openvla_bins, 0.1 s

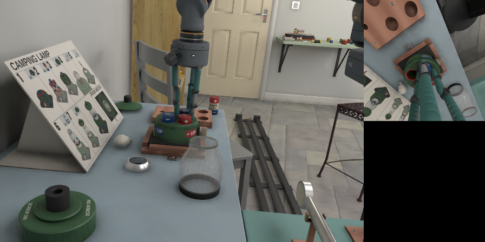R 11 -28 997, -7 94 34, 99 2 14, 35. Camera 406, 7 -94 -34

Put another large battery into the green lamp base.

128 128 128 128 128 128 97
